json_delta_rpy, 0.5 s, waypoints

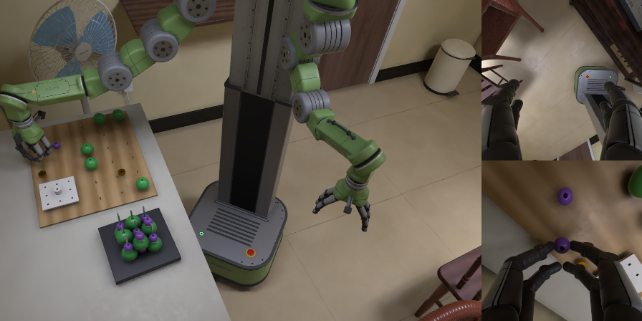R 453 -617 877, 1 0 -100, -7 100 0, 20, tips 18 -18 146, 18 19 146, -18 9 144, -18 -8 144. L 334 410 988, 0 0 -100, 0 -100 0, 126, tips 18 74 147, 18 -74 147, -18 -74 147, -18 74 147. Base. Camera 1144 317 1993, -65 -19 -74, -37 93 8

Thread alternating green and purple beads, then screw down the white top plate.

{"right": {"position": {"x": 39.2, "y": 94.4, "z": 64.7}, "rotation": {"roll": 0.0, "pitch": 0.3, "yaw": -4.1}, "grip": 0.05, "thumb": {"thumb_x": 0.0, "thumb_y": 6.8, "thumb_z": -2.5}, "index": {"index_x": 0.0, "index_y": -9.9, "index_z": -3.0}, "middle": {"middle_x": 0.0, "middle_y": -0.1, "middle_z": 0.0}, "ring": {"ring_x": 0.0, "ring_y": -0.8, "ring_z": -0.3}}, "left": {"position": {"x": -0.1, "y": 0.5, "z": -0.2}}, "base": {"forward": 0.0, "left": 0.2, "turn_left": 0.0}}
